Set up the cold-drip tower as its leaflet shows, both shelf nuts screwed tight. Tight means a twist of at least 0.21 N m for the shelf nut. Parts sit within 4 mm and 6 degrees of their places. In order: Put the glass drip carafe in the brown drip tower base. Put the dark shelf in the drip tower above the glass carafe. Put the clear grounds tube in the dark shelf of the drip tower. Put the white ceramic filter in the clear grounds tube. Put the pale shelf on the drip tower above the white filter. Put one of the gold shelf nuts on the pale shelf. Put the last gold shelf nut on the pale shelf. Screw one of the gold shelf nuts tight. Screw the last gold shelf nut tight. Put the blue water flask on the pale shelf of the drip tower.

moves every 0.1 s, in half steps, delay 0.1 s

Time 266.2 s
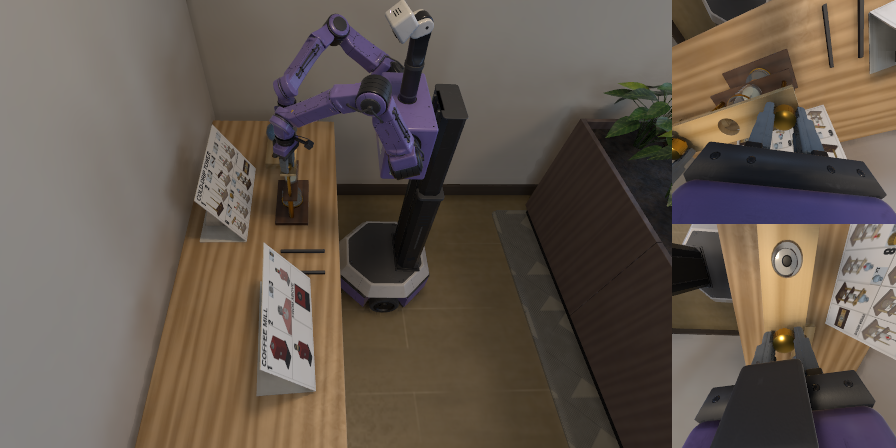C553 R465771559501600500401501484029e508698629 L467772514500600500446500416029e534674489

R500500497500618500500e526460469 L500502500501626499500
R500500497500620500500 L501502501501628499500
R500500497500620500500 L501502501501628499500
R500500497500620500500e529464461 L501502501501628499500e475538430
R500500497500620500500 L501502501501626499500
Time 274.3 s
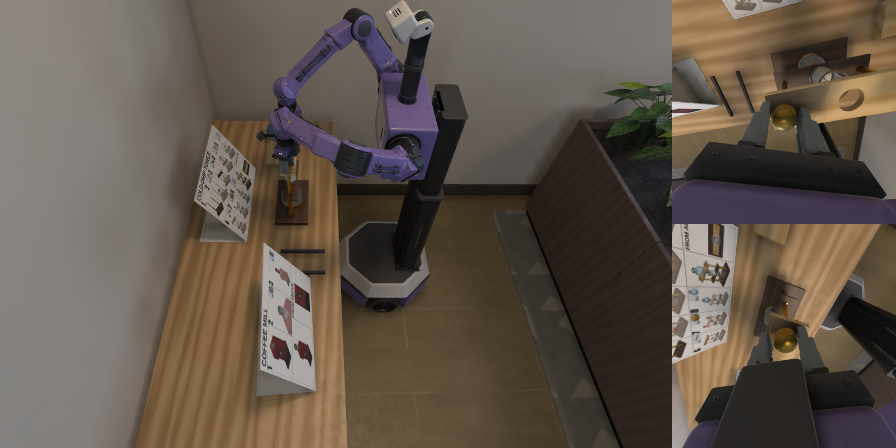C553 R465772559500600500584501554038e527678601 L467772514500600500533500594038e521698453

R501500501500402500500e472512548 L501500501500398500500
R501500501500386500500 L500500500500380500500
R500500500500382500500 L499500501500374500500
R500500500500382500500e466524551 L500498500500374500500
R500500500500382500500 L500498500500374500500
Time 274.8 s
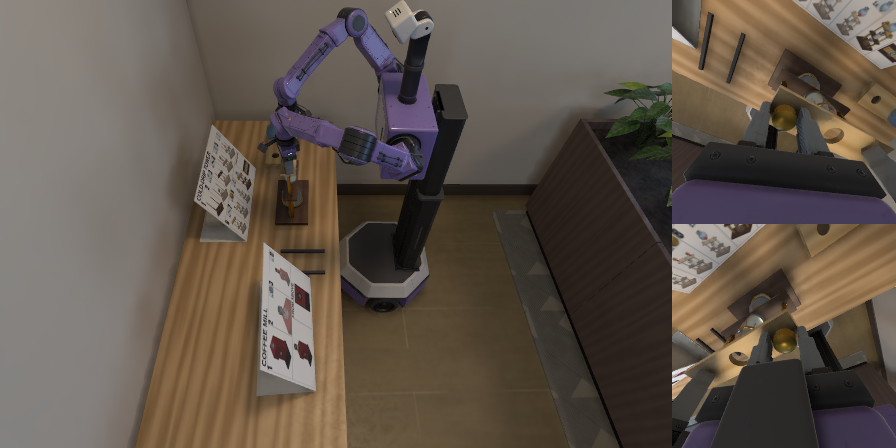C553 R465772559500600500524500597038e522681609 L467772514500600500455500589038e524691459

R500500500500382500500 L500498500500374500500
R500500500500382500500e467532546 L501500501500374500500e519462550
R500500500500382500500 L500500500500374500500
R500500500500382500500 L500500500500376500500
R500500500500382500500e471540539 L500498500500376500500
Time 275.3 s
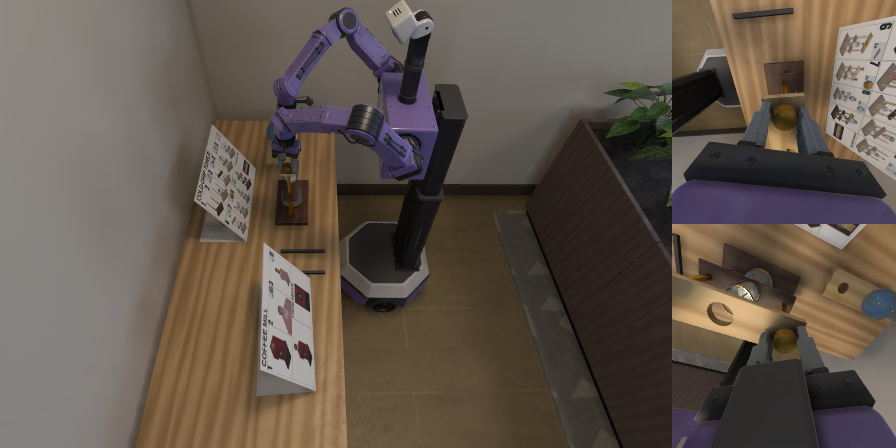C553 R465772559500600500437500578038e515688620 L467772514500600500401500513038e528681470

R500500500500382500500 L500498500500374500500
R501500501500382500500 L500500500500374500500
R501500501500382500500e475542529 L500500500499374499500
R500500500500382500500 L500500500500376500500
R500500500500382500500 L500498500500376500500
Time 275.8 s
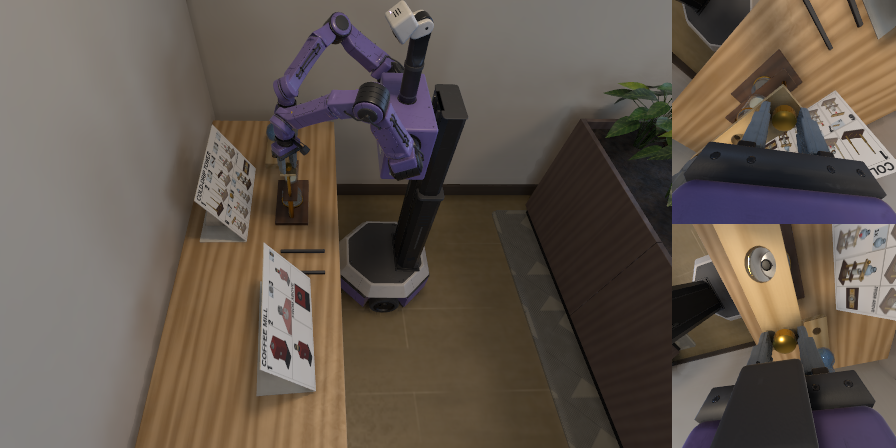C553 R465772559501600500400501507038e509696627 L467772514500600500427500432038e533675485

R500500500499382501500e478544523 L501500499500374500500
R500500500499382501500 L501500499500374500500
R500500500500382500500 L500500500500374500500
R500500500500404500500e485538510 L500500500500398500500
R500500500500442500500 L500498500500440500500
